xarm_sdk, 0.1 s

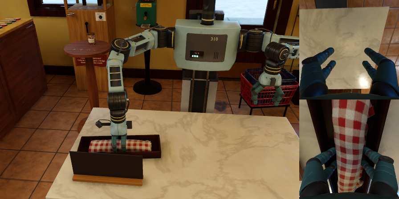R 583 -343 874, 0 0 -100, -99 -17 0, 56, tips 18 -35 131, 19 37 132, -19 37 132, -19 -34 131. L 372 256 1022, 0 0 -100, -1 100 0, 70, tips 19 43 131, 19 -43 131, -19 -43 131, -19 43 131. Base. Camera 1441 -95 1606, -86 -12 -50, -14 99 0
right.set_servo_cartesian([583.3, -342.5, 874.0, -180.0, 0.0, -80.2])
right.set_gripper_position(427)
right.move_thumb(18.4, -35.2, 131.3)
right.move_index(18.6, 37.2, 131.5)
right.move_middle(-18.6, 37.0, 131.6)
right.move_ring(-18.6, -33.8, 131.3)
left.set_servo_cartesian([372.2, 256.3, 1021.8, -179.9, -0.1, -179.5])
left.set_gripper_position(533)
left.move_thumb(18.5, 43.4, 131.2)
left.move_index(18.6, -42.9, 131.0)
left.move_middle(-18.6, -42.6, 131.0)
left.move_ring(-18.6, 42.8, 131.0)
base.move(0.0, 0.0, 0.0)

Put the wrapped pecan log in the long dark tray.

right.set_servo_cartesian([583.5, -342.6, 876.3, -179.8, 0.0, -80.2])
right.set_gripper_position(421)
right.move_thumb(18.2, -35.7, 131.4)
right.move_index(18.6, 35.2, 131.5)
right.move_middle(-18.6, 35.0, 131.4)
right.move_ring(-18.6, -34.4, 131.0)
left.set_gripper_position(537)
left.move_thumb(18.5, 43.4, 130.7)
left.move_index(18.6, -43.2, 131.0)
left.move_middle(-18.6, -42.8, 130.9)
left.move_ring(-18.6, 42.7, 130.8)
base.move(0.0, 0.1, 0.0)
